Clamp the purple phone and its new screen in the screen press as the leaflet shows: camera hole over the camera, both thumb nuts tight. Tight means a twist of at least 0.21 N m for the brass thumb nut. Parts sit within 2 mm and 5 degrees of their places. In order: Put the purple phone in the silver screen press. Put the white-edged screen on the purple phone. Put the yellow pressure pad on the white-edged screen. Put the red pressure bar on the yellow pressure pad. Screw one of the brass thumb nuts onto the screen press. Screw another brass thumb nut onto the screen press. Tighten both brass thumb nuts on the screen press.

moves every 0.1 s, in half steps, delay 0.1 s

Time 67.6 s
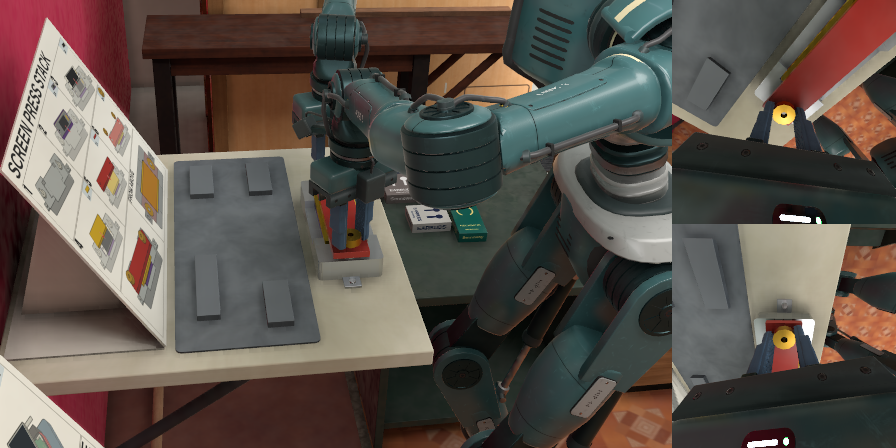C534 R506676543500600501595499530028e513616616 L513674499500600500585500553029e533600429

R499500496498614501500 L500500500498614500500
R499500496498614501500 L500500498500614500500e497488503
R499500496498614501500 L500500498500612500500
R499500496498614501500 L500500500500614500500
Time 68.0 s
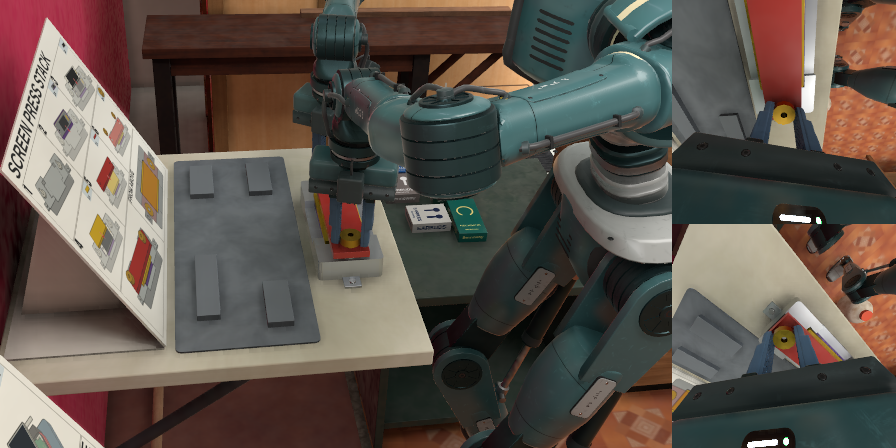C534 R507676543501600501588500452028e514620616 L513674499499600500597501475029e532598429

R499500496498614501500 L500500500500614500500
R497500497500614502500e505514497 L500500500500612500500e497488503
R497500497500614502500 L500500500498614500500
R497500497500614502500 L500500500498614500500
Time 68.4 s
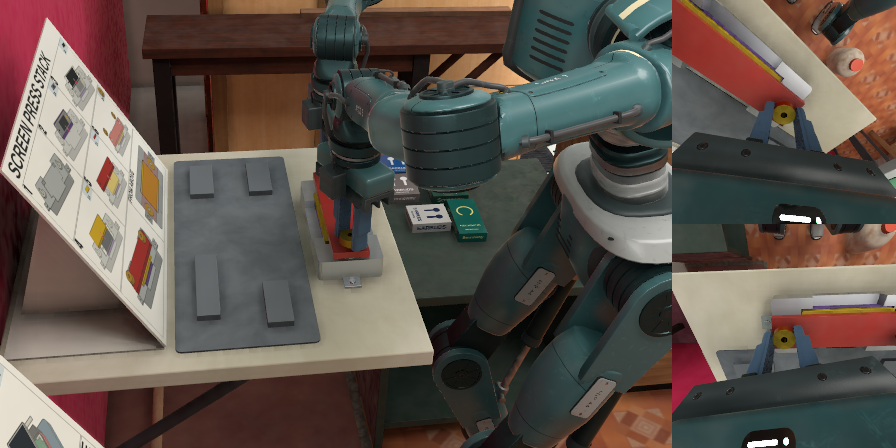C534 R507676542501600500526500403028e516624616 L513674499499600500549501413029e532596430

R497500497500614502500 L500500500500614498500
R498500500500610502500 L500500500500610498500
R498500500500592502500 L500500500500592500500e500490502
R498500500500570500500e507514497 L500500500500570500500
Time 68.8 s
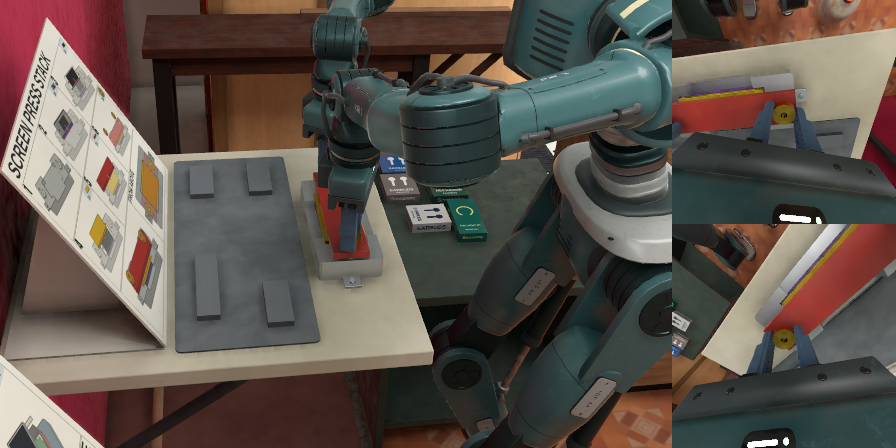C534 R507676542500600500450500413028e517628616 L513675499500600501473501404029e532595430

R498500500500552500500 L500500500500550500500
R498500500500538500500 L500500500500538500500
R498500500500524500500 L500500500500524500500
R498500500500514500500 L500500500500514500500
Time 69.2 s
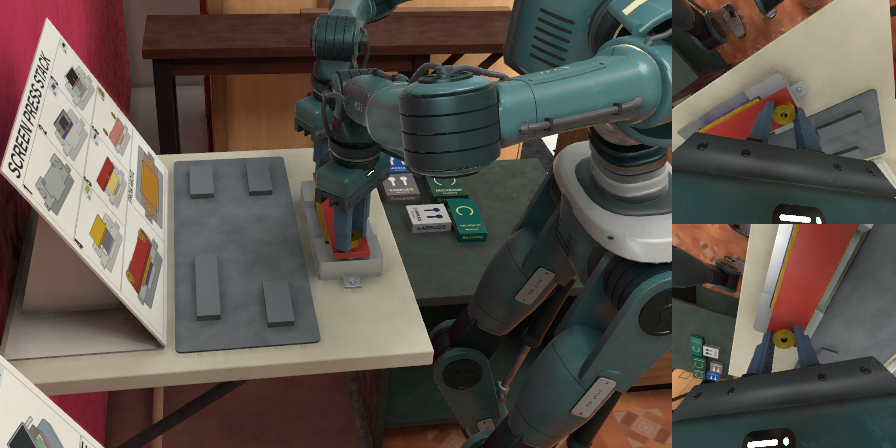C534 R507676542500600500424500434028e518630615 L513675499500600500443500418029e531593431

R500500500500510500500 L500500500500510500500
R500500500500508500500 L500500500500508500500
R500500500500508500500 L500500500500508500500
R500500500500508500500 L500500500500508500500
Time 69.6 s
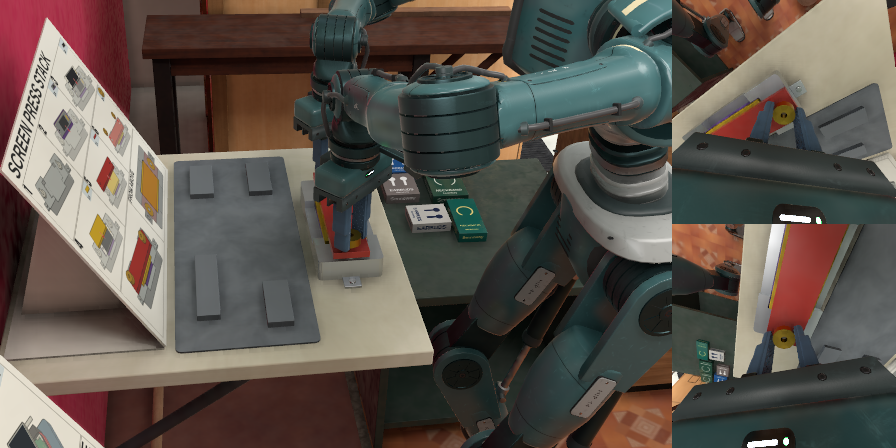C534 R507676542500600500421501438028e519631615 L513675499500600500440500420029e531593431

hold
hold
R500500500500502500516 L500500500500502500515
hold
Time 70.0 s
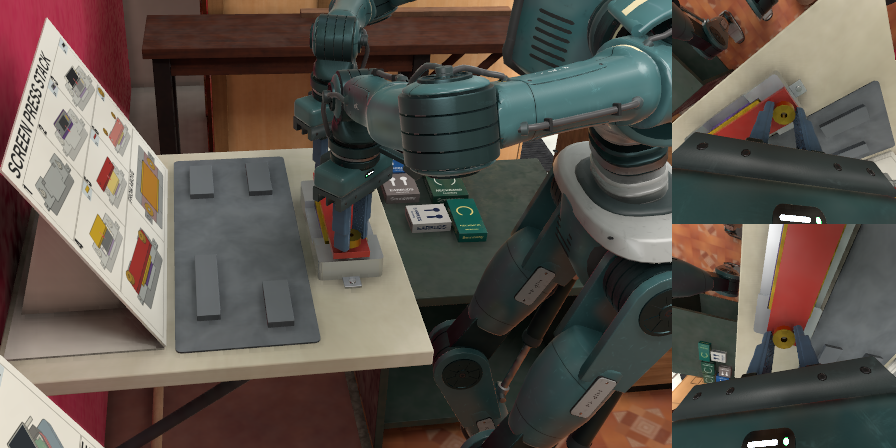C534 R507676542500600500420501440028e519631615 L513675499500600500438500422029e531593431

hold
L500500500500502500500
R500498500 L500496500
R500484500 L500482500
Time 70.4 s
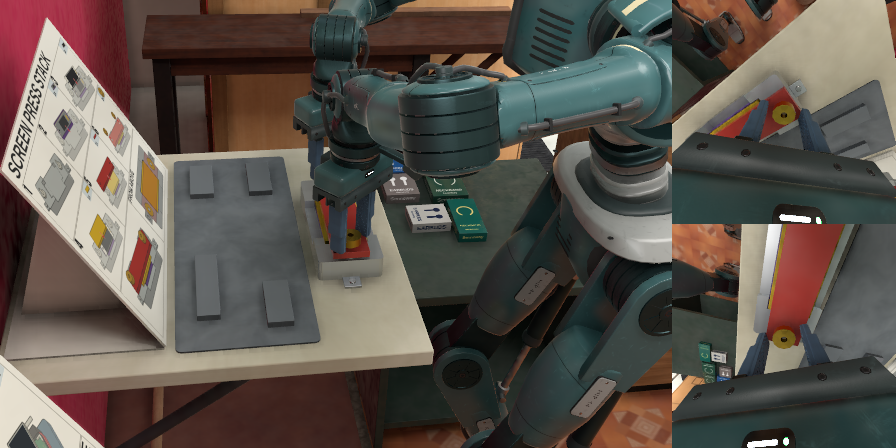C534 R507676542500600500420500440044e519631615 L513675499500600500437500422044e531593431

R500464500 L500464500
R500434500e477450503 L498436500
R499414506e470420513 L501416494
R495414532e483416535 L505414468
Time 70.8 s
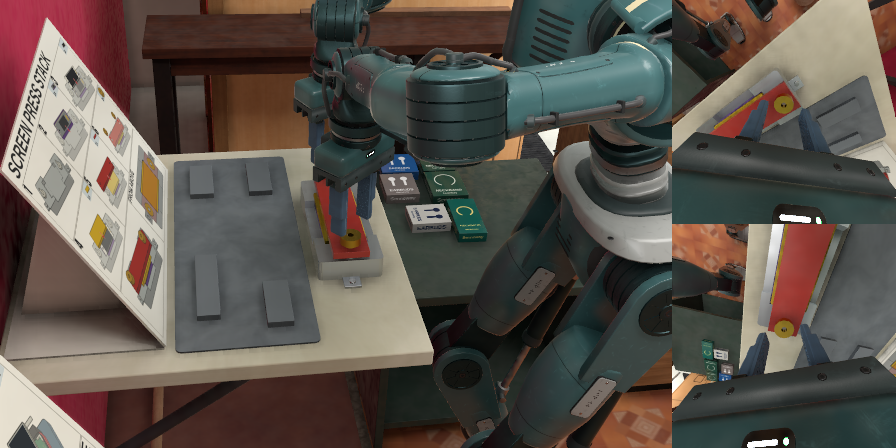C534 R506666542500600500420500441044e516627615 L513665499500600500437500423044e532589430

R492434558500500500500e506426559 L510432441
R489462573e525450570 L511462427
R487486571e532474563 L512488431
R491500555 L509502447
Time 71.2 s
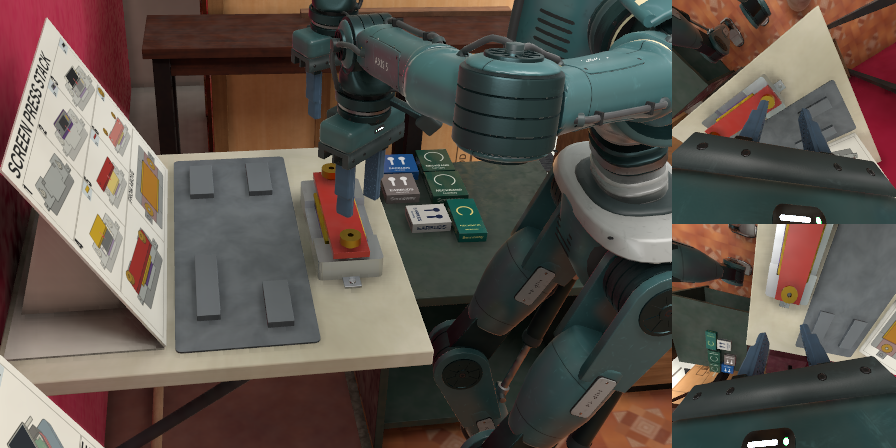C534 R505654554500600500420500441044e516612625 L515653487500600501437500422044e541582420

R494500535 L504500464
R498500518 L503500480
R499500506
hold
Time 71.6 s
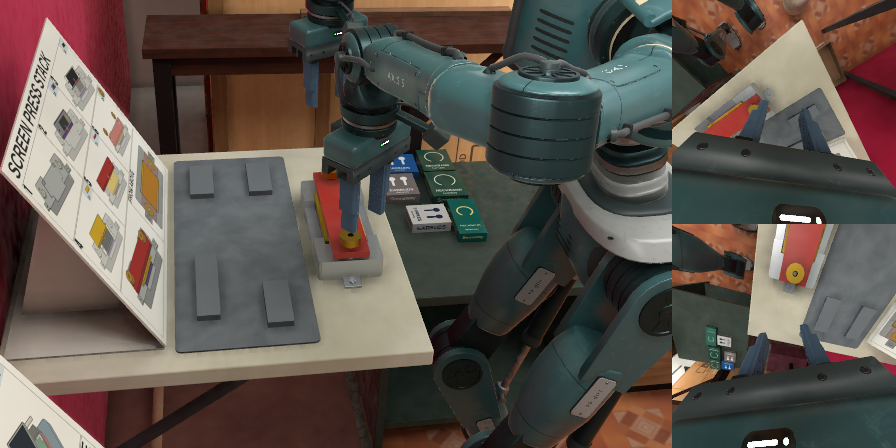C534 R504654561500600500420500440044e521610632 L516653481500600501437500423044e548583414

hold
hold
hold
hold
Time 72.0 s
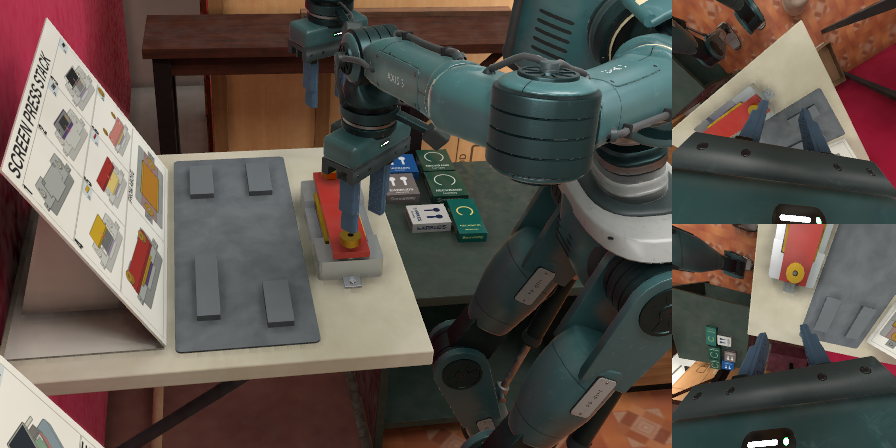C534 R503654561500600500420500441044e521610632 L516653481500600500437500423044e548583414

hold
hold
hold
hold
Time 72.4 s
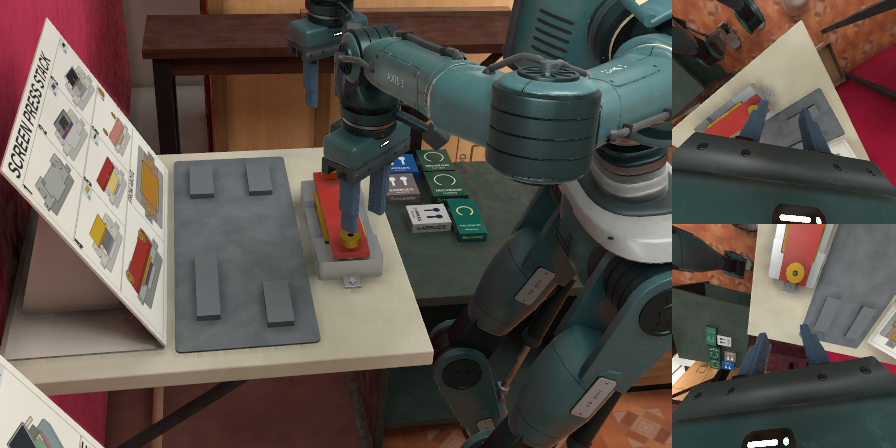C534 R503654561500600500420500441044e521610632 L516653481500600500437500422044e548583414

done
